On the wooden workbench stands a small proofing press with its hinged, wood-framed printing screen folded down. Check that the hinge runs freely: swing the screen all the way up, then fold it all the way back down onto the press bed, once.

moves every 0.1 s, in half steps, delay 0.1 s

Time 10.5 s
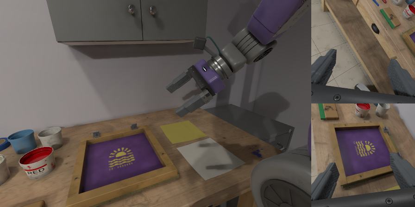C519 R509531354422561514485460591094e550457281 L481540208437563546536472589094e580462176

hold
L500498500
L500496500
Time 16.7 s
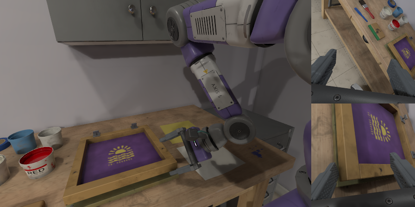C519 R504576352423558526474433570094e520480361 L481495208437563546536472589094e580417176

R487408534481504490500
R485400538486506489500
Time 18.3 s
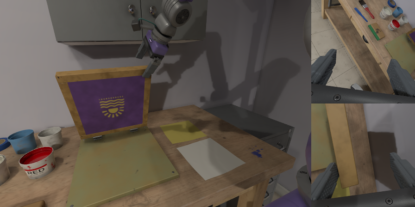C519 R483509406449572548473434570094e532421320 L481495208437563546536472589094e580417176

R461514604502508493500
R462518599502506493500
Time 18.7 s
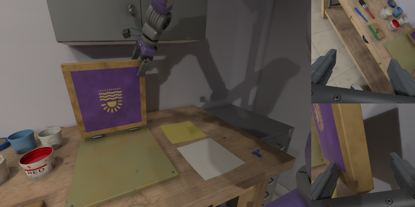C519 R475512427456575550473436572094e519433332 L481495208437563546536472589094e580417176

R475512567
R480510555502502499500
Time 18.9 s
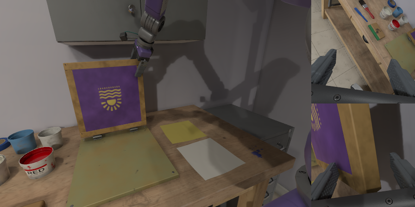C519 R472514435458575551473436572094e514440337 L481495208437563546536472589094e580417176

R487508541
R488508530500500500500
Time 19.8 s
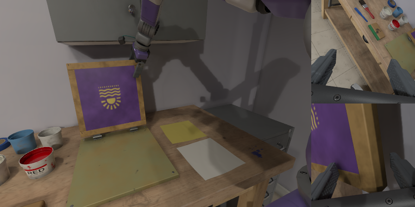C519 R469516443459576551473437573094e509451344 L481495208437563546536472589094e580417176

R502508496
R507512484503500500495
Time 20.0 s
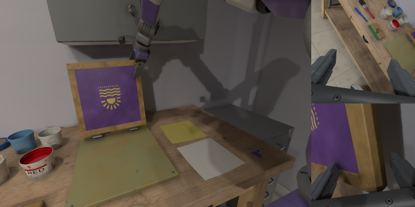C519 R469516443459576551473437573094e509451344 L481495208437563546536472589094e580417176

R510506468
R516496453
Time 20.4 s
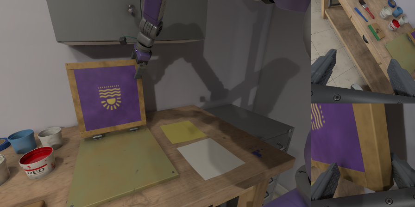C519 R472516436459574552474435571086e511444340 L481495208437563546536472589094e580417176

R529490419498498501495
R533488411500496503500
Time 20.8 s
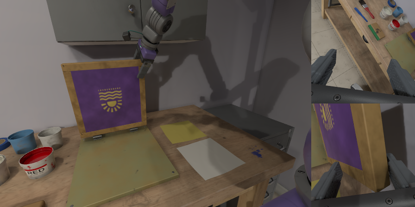C519 R478514419456573551474435571076e521431330 L480495208438563546536472589094e580417176

R539508396499492508495
R537518397498490510500
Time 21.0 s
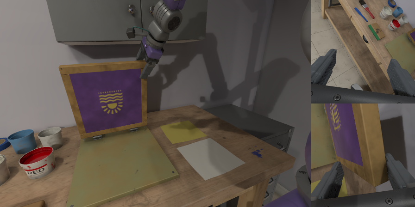C519 R483514407453572550474434571071e528425325 L481495208438563546536472589094e580417176

R537524397496490511495
R539530399492488512500
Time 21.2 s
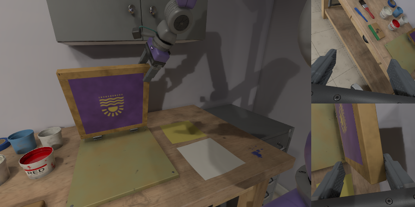C519 R486516396448571548474434570066e532421320 L481495208438563546536472589094e580417176

R538542404489486512495
R535556410485486510500
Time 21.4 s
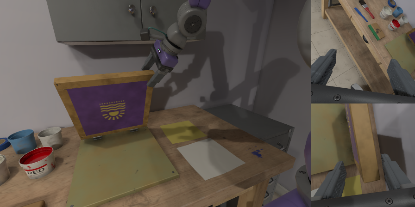C519 R491519385443570543474435571061e536419316 L481495208438563546536472589094e580417176

R531572418482488510495
R527580426484490508500
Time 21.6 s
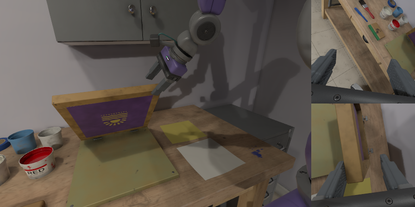C519 R494526376439570537473438573056e536419317 L481495208437563546536472589094e580417176

R525588433482492507495
R526592440485492507500e462564586
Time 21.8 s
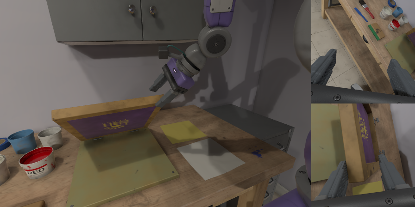C519 R497535368435570530472441576052e533422322 L481495208438563546536472589094e580417176

R522596445488492507500
R520596452491492508500
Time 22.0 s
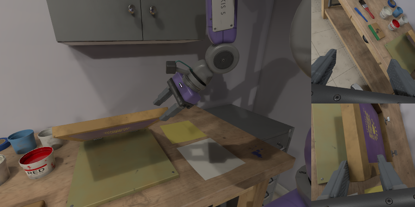C519 R500545361433570525471445578052e528429331 L481495208438563546536472589094e580417176

R515594459496494508500
R513590466503496510500
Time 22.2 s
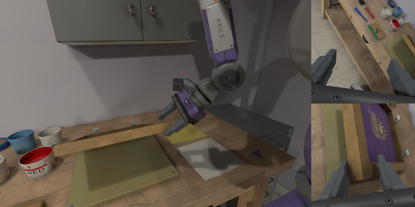C519 R501553358431569521471446579052e524440342 L481495208438563546536472589094e580417176

R511582473510496510497
R511574478516496510500
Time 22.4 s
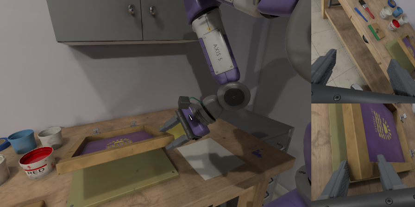C519 R503565353427565521472443577052e522453351 L481495208438563546536472589094e580417176

R507568484516496510500e510622544
R506562485516498510500e518608534
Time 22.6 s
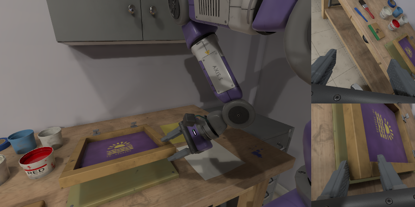C519 R504573351424561524473438573050e521467357 L481495208438563546536472589094e580417176

R504554489514498507500e514592520
R502546490511498504500
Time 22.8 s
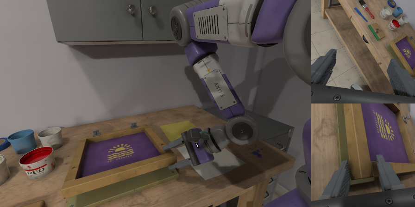C519 R505579349422557527475433569049e523479361 L481495208437563546536472589094e580417176

R502538496508498504500
R502532496504500502500
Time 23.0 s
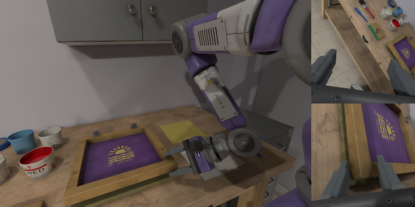C519 R505584349421555528475430566049e524488363 L481495208438563546536472589094e580417176

R502524499
R502518499
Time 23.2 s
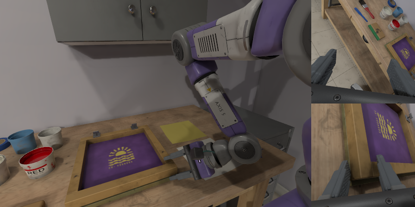C519 R505587348421554529476429566049e524493363 L481495208438563546536472589094e580417176

hold
hold
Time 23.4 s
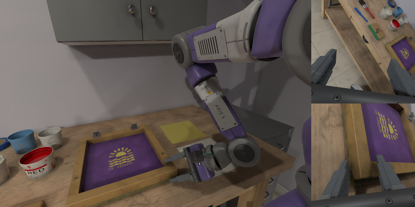C519 R505589348421554529476429566049e524495363 L481495208438563546536472589094e580417176

R500500500
hold
R500498497501500502540
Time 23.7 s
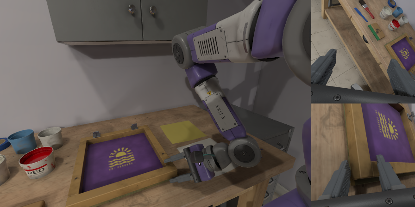C519 R505589348421554529476429566049e524495363 L481495208437563546536472589094e580417176

R504488489501500502540
R508476478500500500540
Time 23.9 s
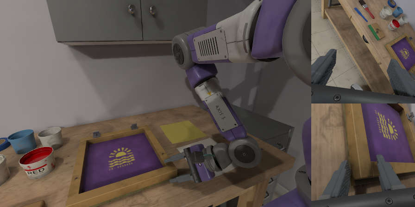C519 R505589348421553529476428565049e525495363 L481495208437563546536472589094e580417176

R510460474502500499540
R508448472500498500500
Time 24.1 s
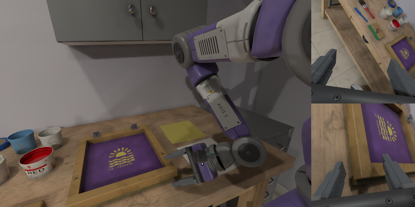C519 R507585345421554529476428565075e525495363 L481495208437563546536472589094e580417176

R507440476498496504500
R503434482498494510500
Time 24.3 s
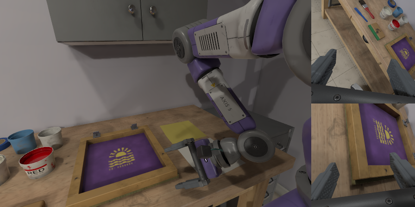C519 R507579342420553529475428565094e525491363 L481495208437563546536472589094e580417176

R501434486497488515500
R500436490497484518500
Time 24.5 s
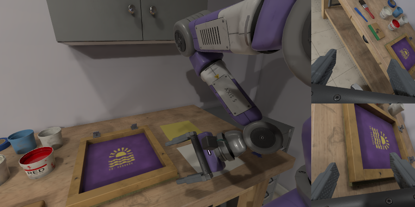C519 R508572340418550526477428565094e526486363 L481495208437563546536472589094e580417176

R499444493496484517500
R498454494496486514500
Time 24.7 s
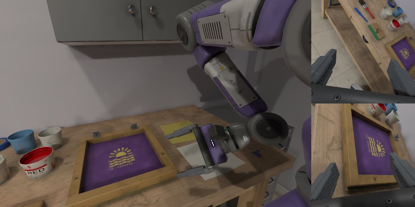C519 R508565339413545520477427565094e527482363 L481495208437563546536472589094e580417176

R497472497496490508500
hold
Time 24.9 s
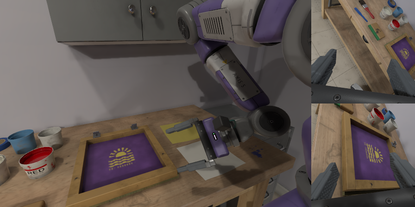C519 R508561339410542515477427565094e528478362 L481495208437563546536472589094e580417176

hold
hold
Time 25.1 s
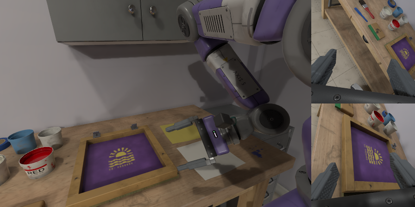C519 R507560339410541514477428565094e528476362 L481495208438563546536472589094e580417176

hold
hold
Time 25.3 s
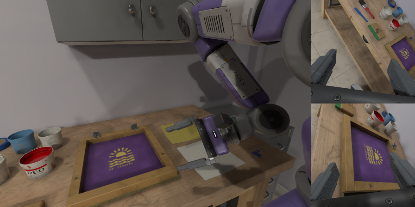C519 R507560339410541514477428565094e528476362 L481495208438563546536472589094e580417176

hold
hold
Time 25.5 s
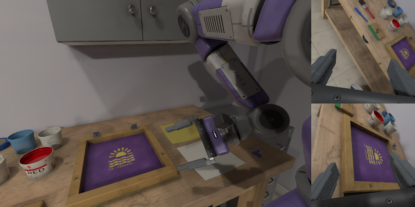C519 R507560339410541514477428565094e528476362 L481495208438563546536472589094e580417176

hold
hold
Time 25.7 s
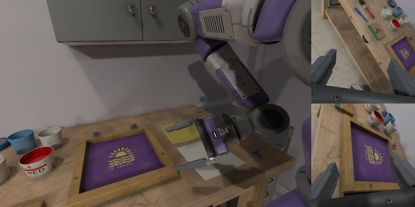C519 R507560339410541514477428565094e528477362 L481495208437563546536472589094e580417176

done
